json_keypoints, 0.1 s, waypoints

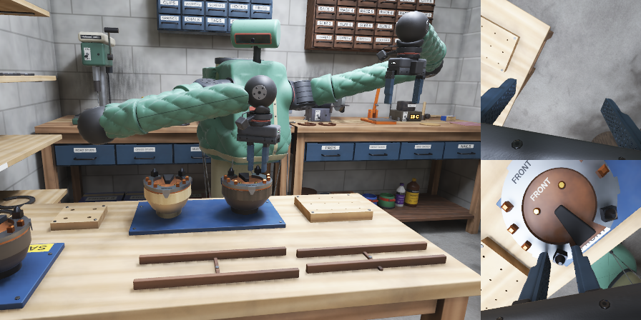R 661 -308 951, 0 0 -100, -73 -68 0, 28. L 734 147 1140, 0 0 -100, 0 100 0, 110. Base. Camera 1479 -758 1198, -87 42 -24, 43 90 2
{"right": {"points": [660.8, -307.6, 1071.0, 678.3, -291.6, 950.9, 642.9, -324.5, 951.1]}, "left": {"points": [734.5, 147.0, 1260.2, 734.2, 212.3, 1140.4, 734.3, 82.3, 1140.0]}, "base": [0.0, 0.0, 0.000]}

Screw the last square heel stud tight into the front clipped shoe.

{"right": {"points": [660.7, -308.3, 1071.4, 664.1, -284.8, 951.4, 657.1, -332.5, 951.5]}, "left": {"points": [734.9, 147.0, 1260.6, 734.8, 212.2, 1140.7, 734.8, 82.2, 1140.5]}, "base": [0.0, -0.1, -0.001]}
